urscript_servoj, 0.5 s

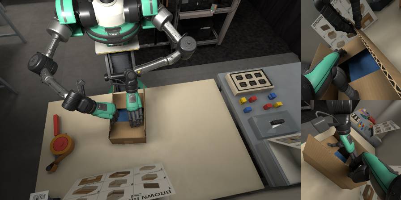R joints 78 30 -61 76 96 -80 -50, 553 -64 982, 1 -1 -100, 2 100 -1, 0, tips 15 39 124, 20 53 125, 4 52 125, -13 51 122, -28 51 110. L joints 77 35 -85 110 35 -78 76, 507 35 890, 3 0 -100, -100 4 -3, 96, tips 15 37 105, 22 -130 107, 3 -130 108, -13 -131 104, -30 -124 85. Torso joints 259. Base. Camera 924 60 1711, -50 9 -86, 17 98 0
servoj([1.3564, 0.5246, -1.0591, 1.3184, 1.6826, -1.3944, -0.8645]) # right
rq_move(255) # right
set_thumb([0.015, 0.039, 0.124]) # right
set_index([0.020, 0.053, 0.125]) # right
set_middle([0.004, 0.052, 0.125]) # right
set_ring([-0.013, 0.051, 0.122]) # right
set_little([-0.028, 0.051, 0.110]) # right
servoj([1.3398, 0.6069, -1.4903, 1.9192, 0.6148, -1.3689, 1.3327]) # left
rq_move(0) # left
set_thumb([0.015, 0.037, 0.105]) # left
set_index([0.022, -0.130, 0.107]) # left
set_middle([0.003, -0.130, 0.108]) # left
set_ring([-0.013, -0.131, 0.104]) # left
set_little([-0.030, -0.124, 0.085]) # left
set_torso([0.259])
set_base([0.000, 0.000, 0.0000])

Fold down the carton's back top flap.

servoj([1.3533, 0.4858, -1.0689, 1.2907, 1.6671, -1.3769, -0.8602]) # right
set_thumb([0.015, 0.058, 0.116]) # right
set_index([0.020, 0.043, 0.121]) # right
set_middle([0.004, 0.049, 0.124]) # right
set_ring([-0.012, 0.049, 0.120]) # right
set_little([-0.028, 0.050, 0.110]) # right
servoj([1.3341, 0.6076, -1.4965, 1.9199, 0.6025, -1.3649, 1.3407]) # left
set_thumb([0.017, 0.037, 0.105]) # left
set_index([0.022, -0.129, 0.108]) # left
set_middle([0.004, -0.129, 0.109]) # left
set_little([-0.030, -0.125, 0.084]) # left
set_base([0.000, 0.000, 0.0001])
